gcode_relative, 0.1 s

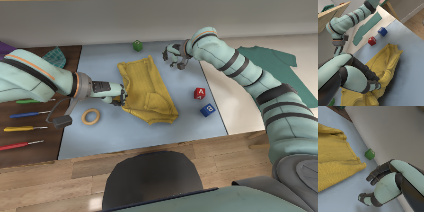R 605 -130 67, 15 9 -98, 85 50 18, 30, tips 13 18 105, 17 60 105, 3 61 105. L 392 78 110, 0 -9 -100, -31 95 -9, 0, tips 13 -30 105, 18 -41 105, 5 -39 105. Base. Head -9 49. Camera 219 -12 439, 40 -10 -91, -14 -99 4

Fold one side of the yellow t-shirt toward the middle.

T2 G91 G1 X-2.7 Y5.3 Z-6.3 A-0.9 B0.1 C0.7 S0.1
